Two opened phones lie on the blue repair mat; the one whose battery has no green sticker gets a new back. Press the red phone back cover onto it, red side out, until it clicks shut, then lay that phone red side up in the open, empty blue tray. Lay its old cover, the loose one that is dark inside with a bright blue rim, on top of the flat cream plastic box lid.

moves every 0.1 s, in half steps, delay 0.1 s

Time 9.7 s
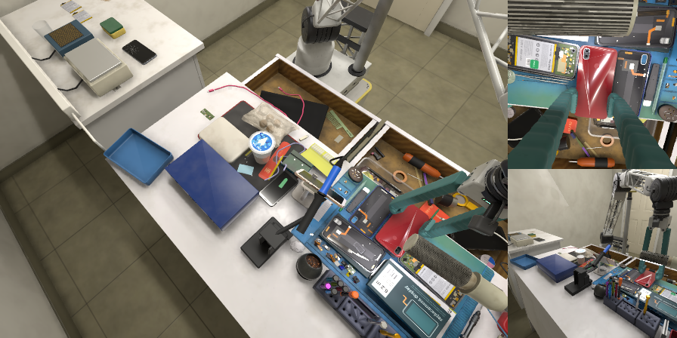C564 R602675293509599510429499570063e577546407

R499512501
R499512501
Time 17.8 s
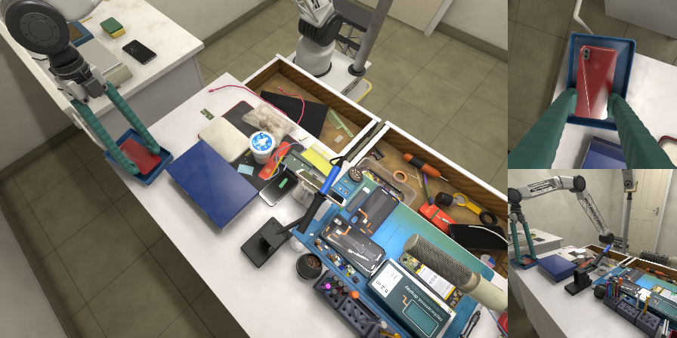C564 R402675340507599485554509584064e485544443

R501512501
R500506500
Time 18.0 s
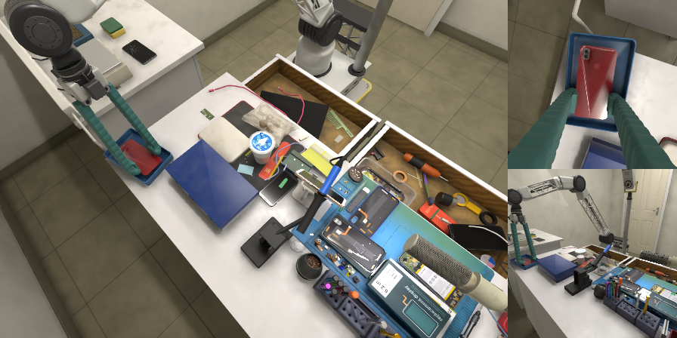C564 R402677340507599485554509584064e485544443

hold
R500500500
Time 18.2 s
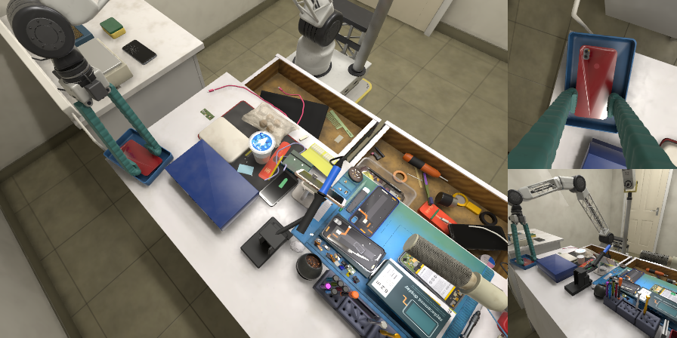C564 R402678340506599485554509584064e485544443

hold
R500500500500500500510
R500500500500500500505
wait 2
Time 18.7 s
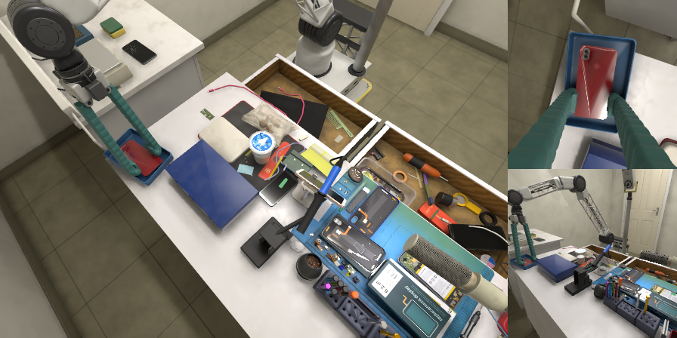C564 R402678340506599485554509584064e485544443

hold
hold
